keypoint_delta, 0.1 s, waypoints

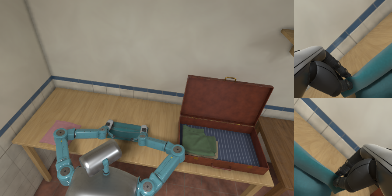R 40 1276 998, 6 89 44, 13 -45 88, 0, tips 15 36 125, 21 50 126, 1 50 126. L -234 1277 1041, 6 89 44, -13 45 -89, 1, tips 15 -34 124, 22 -51 126, 1 -51 126. Base. Camera 1362, 4 67 74, 100 -5 0

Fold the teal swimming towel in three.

R491525480502495513502493511t504537482i497477488m504489493 L499524483503491519501493509t505465483i496525487m504512492 B500500500
